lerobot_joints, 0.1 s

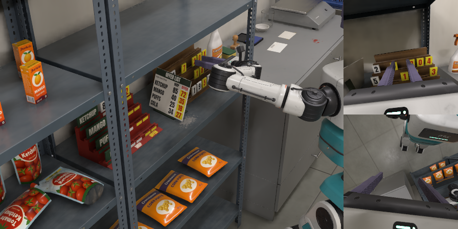R joints 161 28 -118 84 -32 109 -129, 334 -166 346, 0 0 -100, 0 100 0, 128. L joints 104 49 -119 110 7 -87 -70, 652 364 147, 86 50 -8, 51 -86 0, 40. Torso joints 329. Base. Camera -1036 1142 1040, 79 -30 -53, -37 -93 -3
{"right_j1.pos": 161.2, "right_j2.pos": 28.4, "right_j3.pos": -117.6, "right_j4.pos": 84.3, "right_j5.pos": -31.6, "right_j6.pos": 109.3, "right_j7.pos": -129.5, "right_grip.pos": 100, "left_j1.pos": 104.4, "left_j2.pos": 48.7, "left_j3.pos": -119.0, "left_j4.pos": 109.6, "left_j5.pos": 7.0, "left_j6.pos": -86.7, "left_j7.pos": -69.9, "left_grip.pos": 31, "t1.pos": 329.0, "forward.pos": 0.0, "left.pos": 0.0, "turn_left.pos": 0.0}

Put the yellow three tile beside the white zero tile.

{"right_j1.pos": 161.2, "right_j2.pos": 28.6, "right_j3.pos": -117.7, "right_j4.pos": 84.8, "right_j5.pos": -31.6, "right_j6.pos": 109.0, "right_j7.pos": -129.4, "right_grip.pos": 100, "left_j1.pos": 100.4, "left_j2.pos": 40.1, "left_j3.pos": -117.8, "left_j4.pos": 102.3, "left_j5.pos": 7.9, "left_j6.pos": -87.4, "left_j7.pos": -67.9, "left_grip.pos": 31, "t1.pos": 331.2, "forward.pos": 0.3, "left.pos": 0.0, "turn_left.pos": 0.0}
